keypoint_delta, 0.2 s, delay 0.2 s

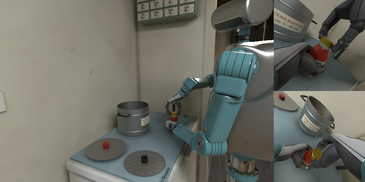R 233 366 1048, 2 100 -1, -84 2 54, 50, tips 15 14 124, 24 79 125, 6 79 125. L 251 448 1068, 53 28 80, 83 0 -55, 23, tips 15 -27 122, 21 -66 123, 5 -63 124. Base. Camera 504, -1 19 98, 100 4 0

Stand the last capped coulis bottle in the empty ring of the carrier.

R499501497512500552491500452t500500500i500500500m500500500 L500501500488500509513500492t503477493i499515496m500510495 B500500500
